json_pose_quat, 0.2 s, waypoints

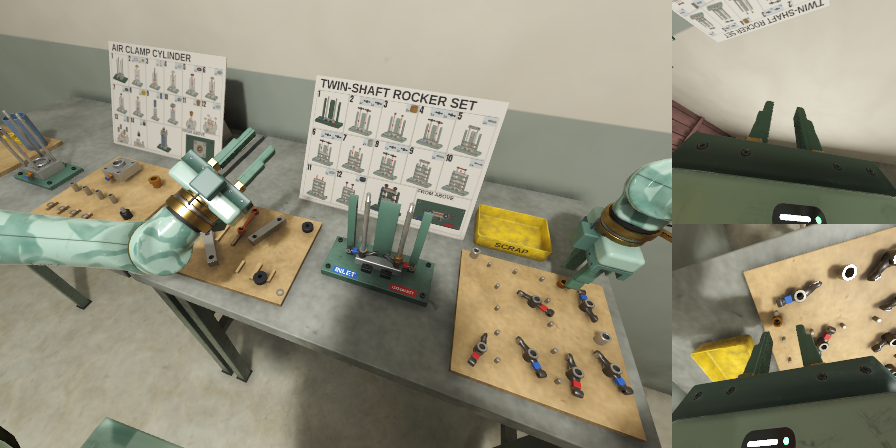R 562 -317 65, 3 0 -100, -100 9 -3, 34. L 497 249 278, 83 -42 37, 20 84 51, 30. Base. Camera 144 22 523, 66 19 -72, 27 -96 0
{"right": {"position": [0.562, -0.317, 0.065], "rotation": [0.011, -0.674, 0.739, -0.012], "gripper": 0.034}, "left": {"position": [0.497, 0.249, 0.278], "rotation": [0.826, 0.281, 0.487, 0.043], "gripper": 0.030}, "base": [0.000, 0.000, 0.000]}

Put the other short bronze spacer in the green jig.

{"right": {"position": [0.570, -0.330, 0.064], "rotation": [-0.003, -0.654, 0.756, 0.000]}, "left": {"rotation": [0.826, 0.281, 0.487, 0.042]}}
